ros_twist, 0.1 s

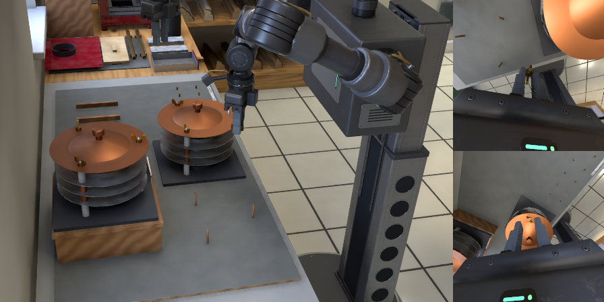R 559 -221 342, 0 0 -100, -73 -69 0, 24. L 399 87 211, 0 1 -100, -52 -85 -1, 13. Base. Camera 770 1452 1019, -21 -82 -53, -97 22 3

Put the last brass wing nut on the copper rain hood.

right_twist: {linear: {x: 0.000, y: 0.000, z: 0.000}, angular: {x: 0.00, y: 0.00, z: 0.00}}
right_gripper: {position: 0.024}
left_twist: {linear: {x: -0.045, y: -0.266, z: 0.001}, angular: {x: -0.07, y: 0.00, z: -0.30}}
left_gripper: {position: 0.000}
cmd_vel: {linear: {x: 0.000, y: 0.000}, angular: {z: 0.00}}
